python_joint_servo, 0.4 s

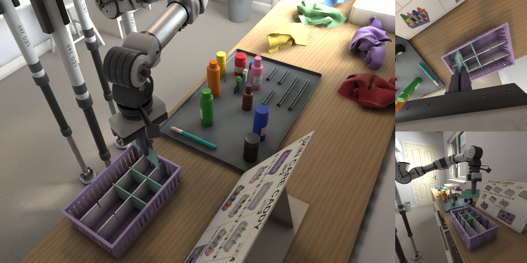R joints 0 110 95 84 69 88 -67, 658 -388 991, -1 0 -100, -27 -96 0, 2. Torso joints 614. Base. Camera 1036 -719 1554, -40 56 -73, 84 54 -5
arm.servo_j([0.002, 1.919, 1.650, 1.458, 1.211, 1.539, -1.170])
arm.gripper.move(0.002)
torso.move(0.614)
base.move(0.000, 0.000, 0.000)

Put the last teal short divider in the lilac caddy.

arm.servo_j([0.299, 1.844, 1.756, 1.185, 1.246, 1.507, -1.405])
arm.gripper.move(0.000)
